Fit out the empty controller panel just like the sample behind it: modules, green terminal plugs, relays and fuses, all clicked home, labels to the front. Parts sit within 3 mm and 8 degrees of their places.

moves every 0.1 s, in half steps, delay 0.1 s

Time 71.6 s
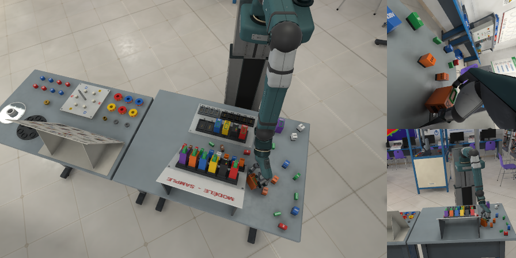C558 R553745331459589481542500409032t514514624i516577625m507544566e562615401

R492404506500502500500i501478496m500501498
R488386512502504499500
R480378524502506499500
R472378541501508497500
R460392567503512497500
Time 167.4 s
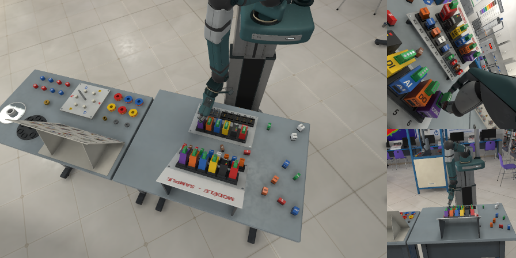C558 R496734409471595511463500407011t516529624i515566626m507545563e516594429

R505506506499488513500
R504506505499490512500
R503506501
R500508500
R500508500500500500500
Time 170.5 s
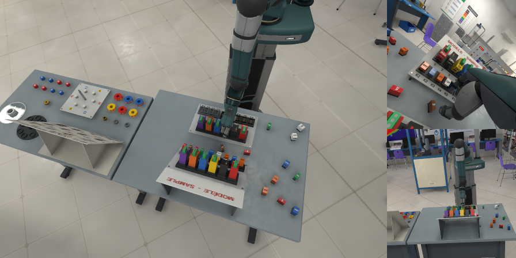C558 R528728380498598482453483414024t515520624i515574626m506543574e536592415

R600508406482506466500
R600510406484506465500
R599514404484508465500
R598522405485510463500
R595530409486512460500
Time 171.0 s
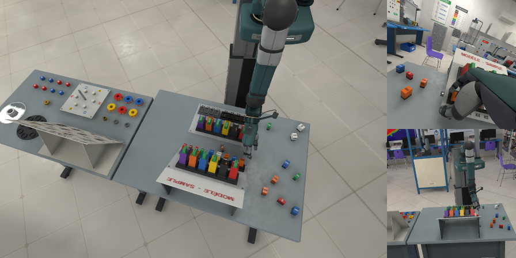C558 R554730355526591467443487419024t515520624i515574626m506543574e554599406

R583540421490512463500
R570548435491512467500
R549554454494508476500
R532552470496504486500
R519542483
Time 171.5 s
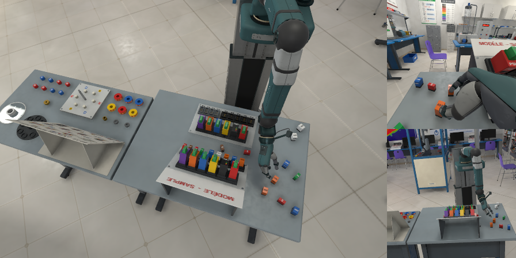C558 R574742337546578458433499426024t515520624i515574626m506543574e567615401

R509532491499500498500
R505520496
R501510497
hold
hold
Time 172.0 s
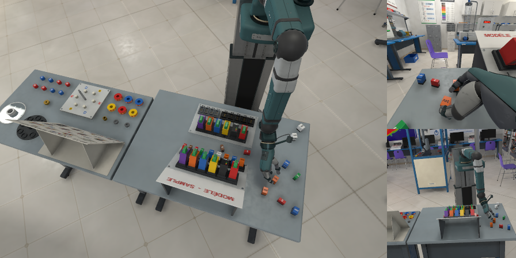C558 R576748335548577457433500425024t515520624i515574626m506543574e569623400

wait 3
R501508497501498502500t500505500i500494499
R502516495503498503500
R505518496503498501500i500494500
R505516496t500504500i500496500
R502514499t500504500i500496500
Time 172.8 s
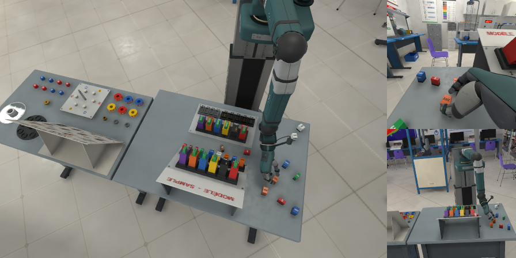C558 R576750334547578459434500425017t515524624i515569625m506543574e569626400

R501508497t500504500i500495500
Rt500499500i499500500
Rt500503499i500497499m500500499
R498504501t500505499i501496499m500500497
R500504500502498504500t500506499i501495499
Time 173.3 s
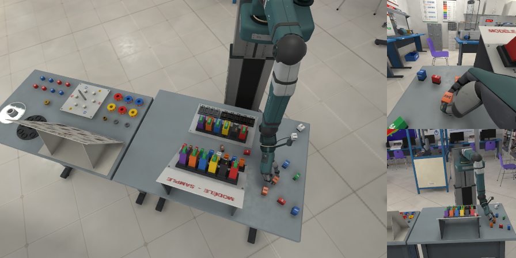C558 R577752334547578459434500425013t516526624i515566625m506543574e569628400

R501502497508488514500m500500497
R502500495517480523500m500500497
R502500495521474528500m500500497
R504500494520470528500t498505499m500500497
R505500496518468529500
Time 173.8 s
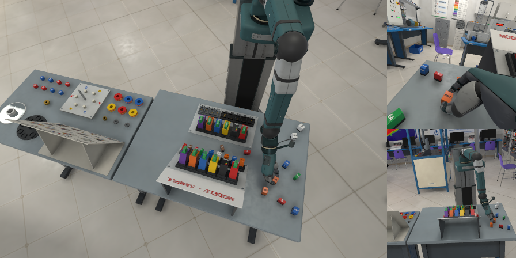C558 R577752334540587473444500417012t517527624i516565625m506544569e569624400

R505500496515466528500
R505502496513466529500
R505502496511464528500
R505502498508464527500
R505502498505464526500
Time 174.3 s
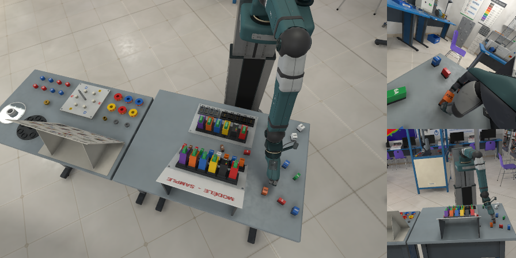C558 R577753333521598494472500404012t516527624i516565625m507544567e571621400

R504502500504470523500
R504502500503478516500
R502502499501488508500
hold
hold
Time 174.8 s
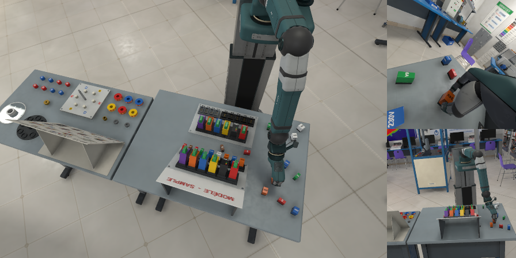C558 R577753334505600500495500400012t515527624i516565625m507544567e572621400

R497488503t500506498i501493498m500500499
R493476510501498502500t501513496i502487496
R492468517507488510500t502520494i503480493m500501498
R493468523515474518500t502520494m500501498
R495472533522460525500m500501498
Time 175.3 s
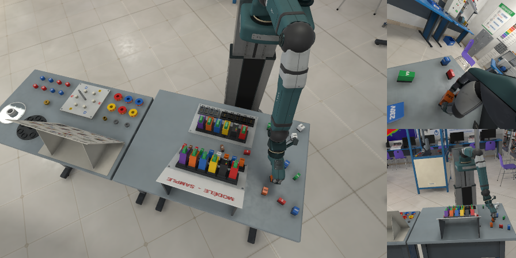C558 R576748336500600503501503400011t515528624i516564625m507544566e572613401

R495478542527448530500m500500498
R494482553530440532500m500500498
R493486562533434529500
R493488567534432526500
R493492571532430523500
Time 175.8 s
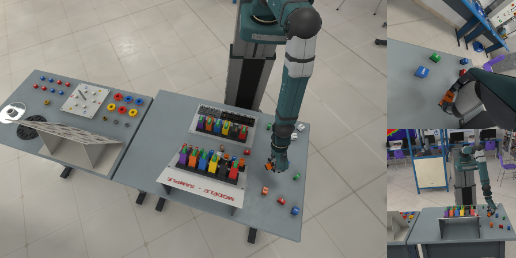C558 R573743348471594518540529413011t515528624i516564625m507545563e573606403

R492494574532430518500
R491498577533428516500
R492498578534428511500
R491498581534428507500
R489498582534428502500
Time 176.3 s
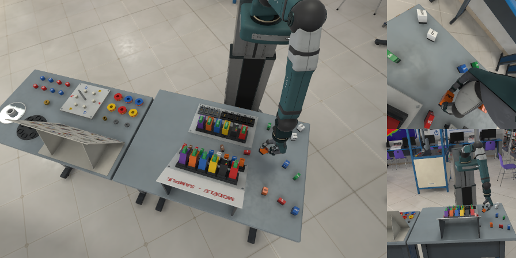C558 R569741370443581513576558472011t515528624i516564625m507545563e575601404

R487498583534428498500
R487498583534428493500
R487500583535428491500
R486500581535430486500
R485500579536432482500
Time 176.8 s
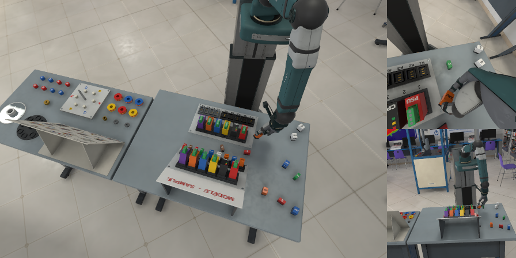C558 R566741389442581499576555535011t515528624i516564625m507545563e575599404

R486502575537432475500t503520494
R488504569535436471500
R488504560532444470500
R489504549530452469500
R492506535525462473500
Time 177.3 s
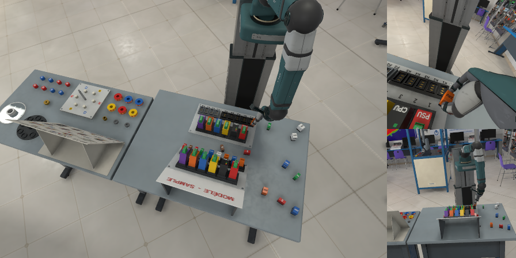C558 R563741407464593497548521585011t515528624i516564625m507545563e571602404

R495508522519472478500
R498510514511482486500
R499510512507490490500
R499508507
R499508503
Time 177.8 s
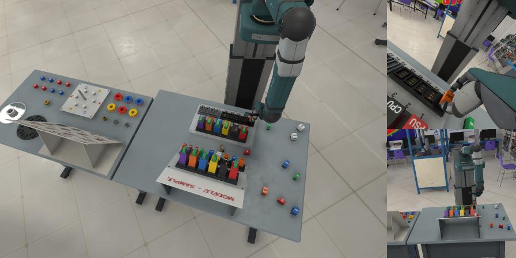C558 R562744414481598505528501596011t515528624i516564625m507545563e568607402

hold
hold
hold
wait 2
R503502501503502503500
R505502502505504506500
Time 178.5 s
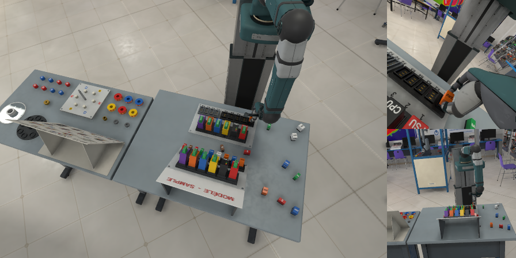C558 R562745414482598505528500596011t515528624i516564625m507545563e568608402

R503504501504504505500
R500506500
R498506501t504520494
R500506500
R500504500
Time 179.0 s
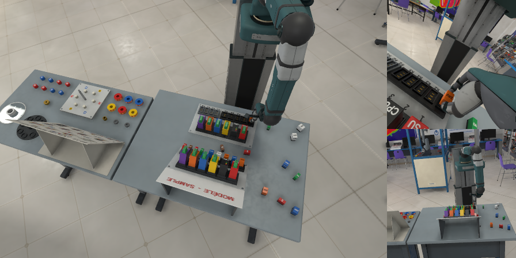C558 R562746415479597508531498595011t516528624i516564625m507545563e569610402

R500502500
hold
hold
R500510500t503527490i504474489
R498518501t503528489i504472488
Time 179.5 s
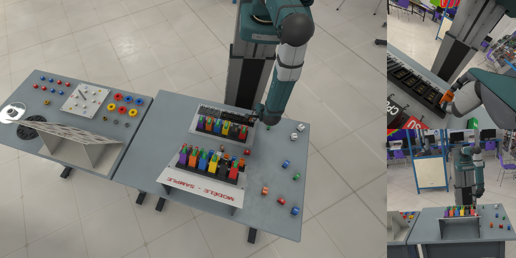C558 R562747415479597508530498595011t517528624i516564625m507545563e569610402

R498522501t503529489
R498524501500502500500
R498520501
hold
R498506501t502528489
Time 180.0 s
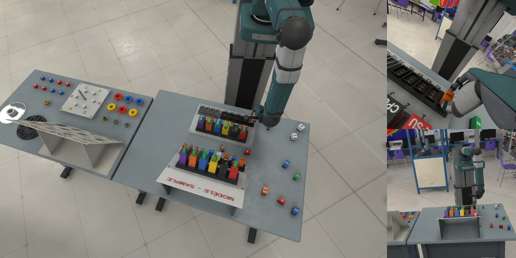C558 R562749415479597509531498595010t517529624i518564625m507545563e568613401

R498498501
R500498500
hold
hold
R500498500t501515496i500485495
Rt500501500i500499500
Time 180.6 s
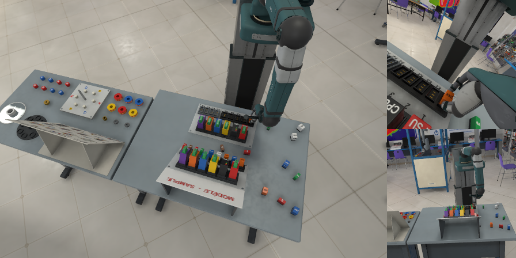C558 R562749415479597508531499595010t516529624i518565625m507545563e568613401

R500496500t500498500i501502500
R502494499t500496500i501504500
R502484499t501492500i501507500m500499503
R501474497498500501500t500492500i499508500m500500506
R504466489493508510500t500495500i498504500m500500506
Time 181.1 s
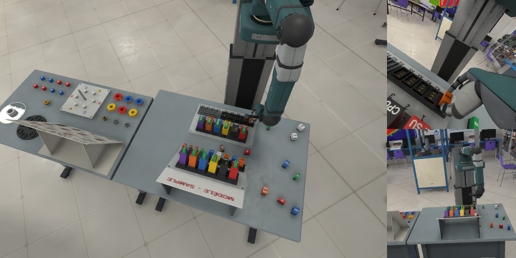C558 R562746414479597508531499595020t516523624i518572625m507544565e568611402

R508466479487520519500m500500506
R512468464478534530500m500499505
R515472451470546536500m500499504
R518478439466554535500
R520484432466558531500
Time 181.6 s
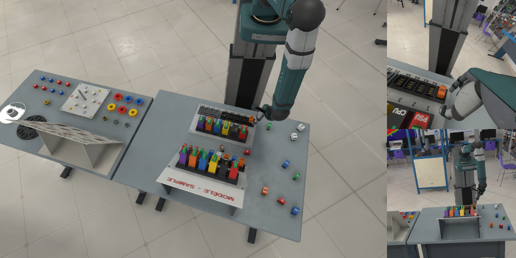C558 R565738405458591499553525581024t515519624i516574625m507543573e573600404

R520490423464562527500
R517492417464566523500
R517494416464568518500
R518496413464568512500
R517496411466568507500
